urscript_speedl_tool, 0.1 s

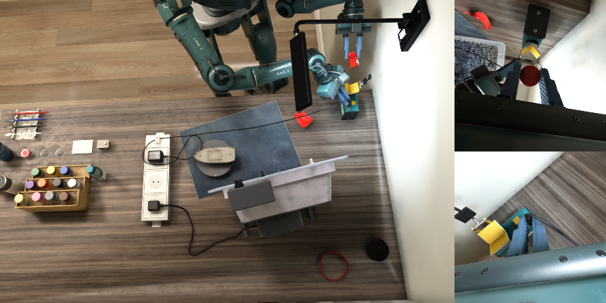R 327 1163 571, 61 71 -35, -49 -1 -87, 9. L 358 1127 728, 1 57 -82, 100 0 1, 30. Base. Camera 2039, -7 94 32, 100 7 0

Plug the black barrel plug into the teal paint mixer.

speedl(in_tool([0.001, -0.014, 0.054, -0.02, 0.02, -0.01]), a=5) # right
rq_move(255) # right
speedl(in_tool([0.000, 0.000, 0.000, 0.00, 0.00, 0.00]), a=5) # left
rq_move(198) # left
set_base([0.000, 0.000, 0.00])
